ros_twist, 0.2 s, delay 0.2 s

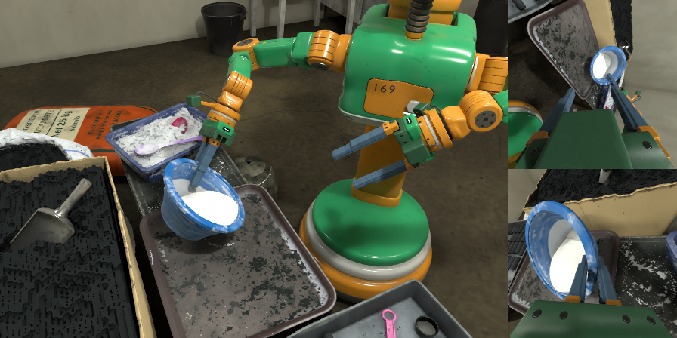R 389 -371 526, 72 -16 -68, -53 -75 -39, 15. L 364 -48 639, 25 -78 -57, 17 -55 82, 70. Camera 974 13 1118, -72 -29 -63, -38 92 0

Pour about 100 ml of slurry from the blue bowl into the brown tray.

right_twist: {linear: {x: -0.004, y: 0.006, z: 0.000}, angular: {x: -0.08, y: -0.07, z: 0.00}}
right_gripper: {position: 0.000}
left_twist: {linear: {x: 0.000, y: 0.000, z: 0.000}, angular: {x: 0.00, y: 0.00, z: 0.00}}
left_gripper: {position: 0.070}
